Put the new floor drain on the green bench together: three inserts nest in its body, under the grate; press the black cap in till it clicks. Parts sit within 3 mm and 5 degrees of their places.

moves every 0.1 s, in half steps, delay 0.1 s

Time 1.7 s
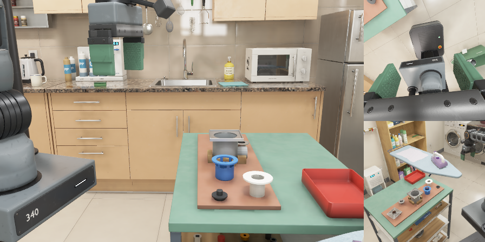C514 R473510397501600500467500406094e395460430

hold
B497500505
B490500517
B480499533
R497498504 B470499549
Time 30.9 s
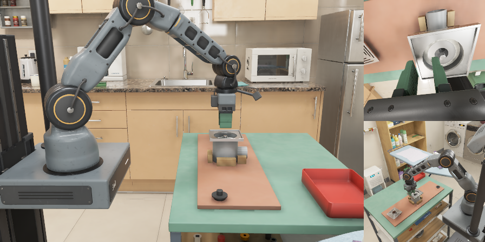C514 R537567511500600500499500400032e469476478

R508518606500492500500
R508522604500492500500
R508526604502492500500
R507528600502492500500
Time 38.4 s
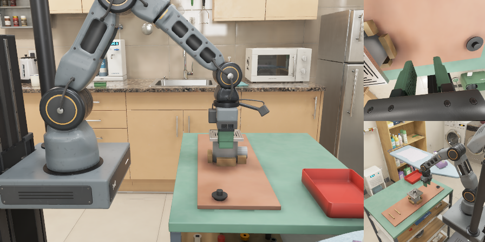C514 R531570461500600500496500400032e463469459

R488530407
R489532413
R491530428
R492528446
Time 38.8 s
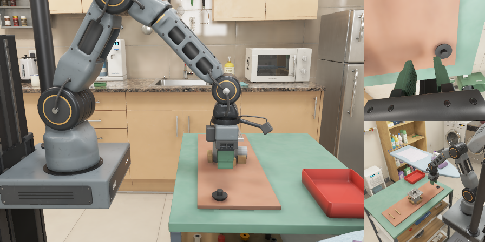C514 R528576441500600500496500400032e465471451

R497524469
R498520486
R501512494
hold
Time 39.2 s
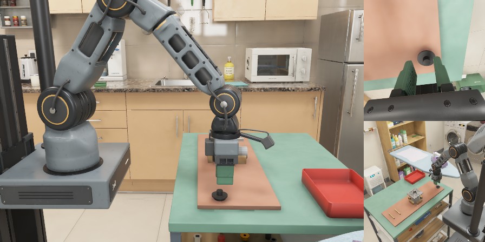C514 R527582433500600500496500400032e468473447

hold
hold
R498514500
R496528499
R498534500
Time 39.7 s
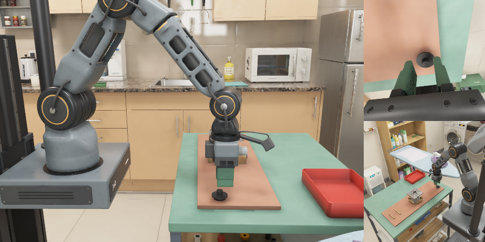C514 R527583433500600500496500400032e469474447

R500530500500500500476
R500522500
R500514500
R500508500
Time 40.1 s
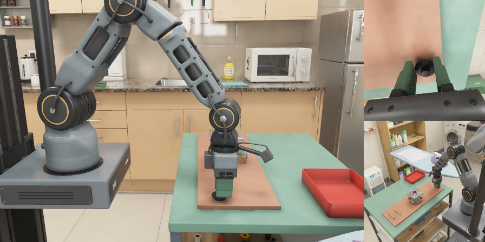C514 R527590433500600500496500400032e472476446

hold
hold
hold
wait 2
R500484502
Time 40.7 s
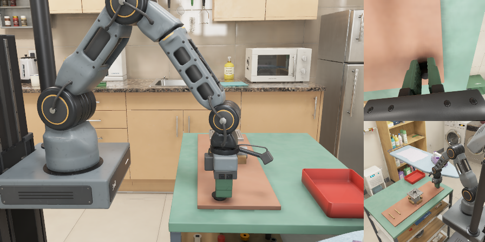C514 R527591433500600500496500400014e473477446

R502468510
R506454537
R510450564
R514450581
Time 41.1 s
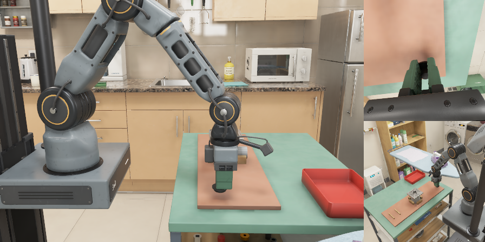C514 R527586434500600500496500400014e469474449

R515454587
R516458592
R516460593
R516462593
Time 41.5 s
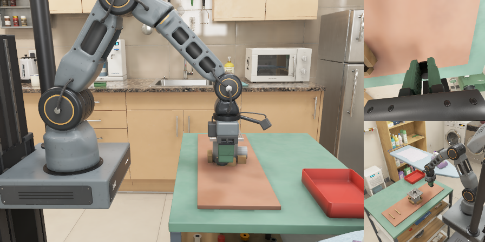C514 R530575452500600499496499400014e465471457

R516464593
R516466595
R516470595
R516474592
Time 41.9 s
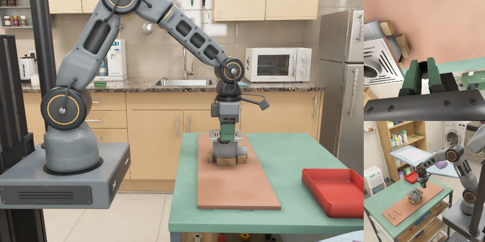C514 R534566476500600500496500400014e464470464

R515478585
R513486573
R509494558
R505506535
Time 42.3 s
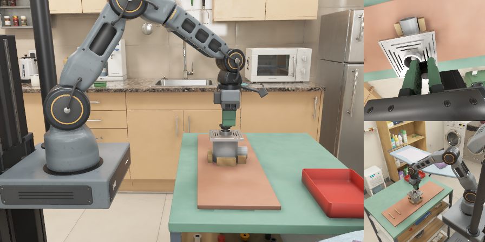C514 R537561494500600500496500400014e466473471

R504512515
R501510504
hold
hold
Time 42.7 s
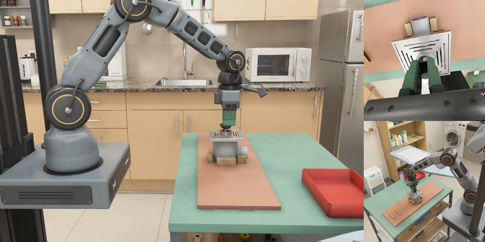C514 R538563499500600500496500400014e468474473

hold
R500508498
R500514498
R500516500
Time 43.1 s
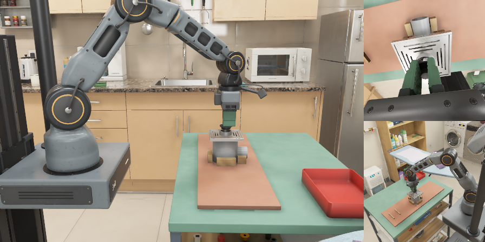C514 R538564499500600500496500400014e468474473

R498514500
R498510500
R500506500
hold
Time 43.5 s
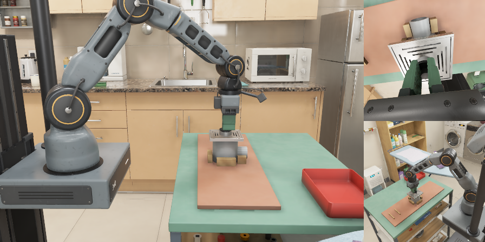C514 R538567499500600500496500400014e469475474

R500502500
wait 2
R500510500
R500516500
R500520500
R500524500
hold
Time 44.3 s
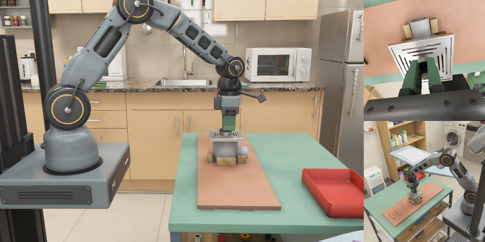C514 R538567499501600500496500400014e469475474

hold
R500516500
R500506500
R500500500
R500496500
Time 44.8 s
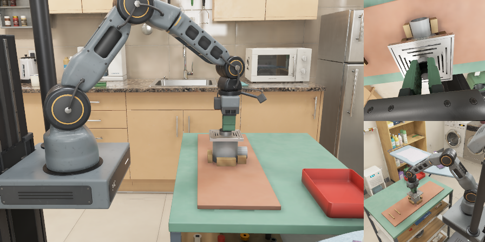C514 R538567499500600500496500400014e469475474

R500494500
hold
hold
hold
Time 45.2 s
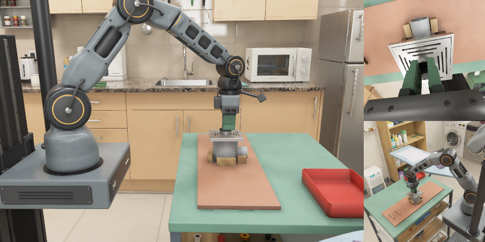C514 R538567499500600500496500400014e469475474

R500502500
R500506500500500500518
hold
hold
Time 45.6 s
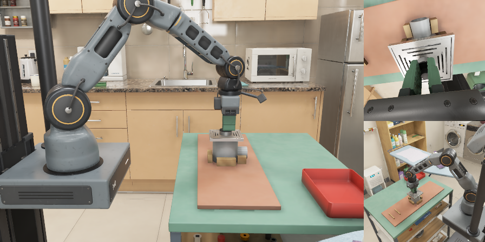C514 R538567499500600500496500400014e469475474

hold
R500502500
hold
R500500500
R500484500
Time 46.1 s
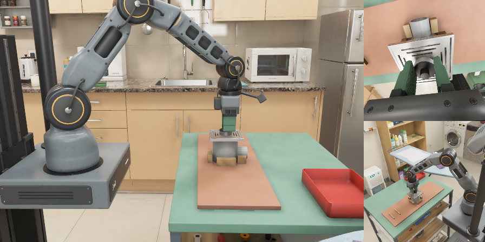C514 R538567499500600500496500400032e469475474

R498462500
R484436500
R467420501
R453420501
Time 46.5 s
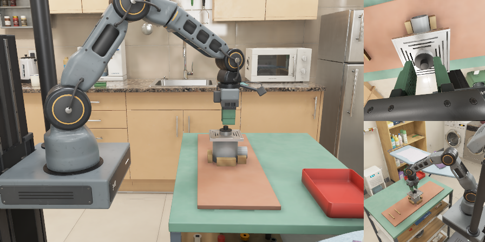C514 R537559499500600500496500400032e465473473

R445430502
R447446500
R453460501
R467474501
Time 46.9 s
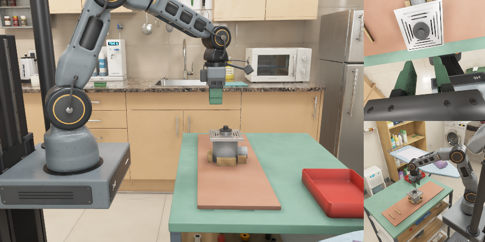C514 R527545500501600500496500400032e452466469

R480484501
R490492500
hold
hold
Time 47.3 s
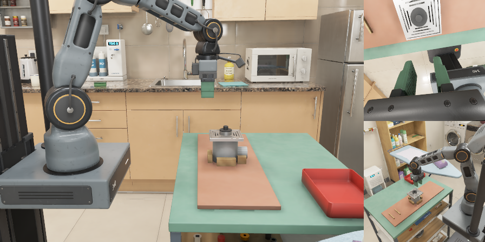C514 R521540500500600500496500400032e447464467

hold
hold
hold
hold
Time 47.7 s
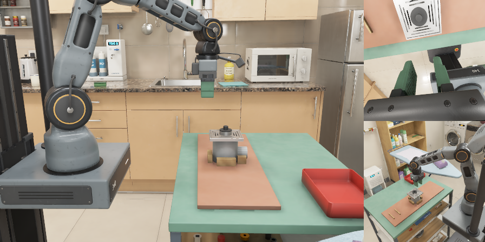C514 R521540500500600500496500400032e447464467

hold
hold
hold
hold
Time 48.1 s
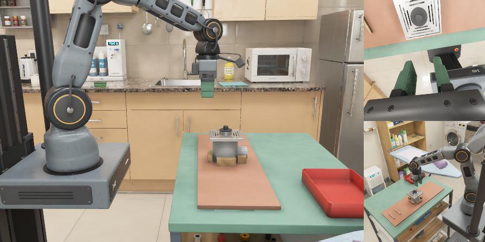C514 R521540500500600500496500400032e447464467

done
